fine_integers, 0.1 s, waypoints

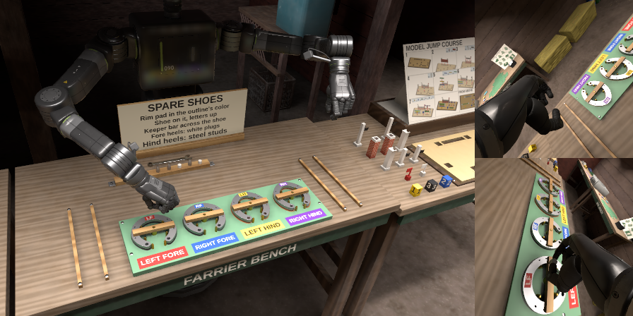R 543 -202 85, -1 0 -100, 37 93 0, 2, tips 18 34 106, 18 58 108, 6 45 63, -10 42 56, -22 42 51. L 522 363 301, 1 -1 -100, -94 34 -1, 14, tips 18 -26 106, 17 -68 108, 6 -43 74, -10 -40 66, -21 -39 60. Base. Camera 1396 -405 920, -72 37 -59, 40 91 7
54274,-20216,8457,-5900,-30731,-28,224,1788,3406,10614,1825,5792,10828,636,4468,6295,-1036,4208,5617,-2203,4207,5116,52244,36336,30133,-18071,25689,-146,1441,1753,-2615,10626,1738,-6779,10784,607,-4335,7394,-961,-4034,6596,-2110,-3924,5965,0,0,0

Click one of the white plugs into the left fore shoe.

61000,-20573,5655,-10451,-29652,-79,0,1868,4080,10307,1938,5039,10448,636,4471,6355,-1054,4224,5585,-2135,4114,5106,52284,36346,30127,-18240,25594,-154,1376,1748,-2581,10644,1737,-6614,10735,573,-4342,7357,-965,-4036,6539,-2110,-3918,5905,2,0,-2
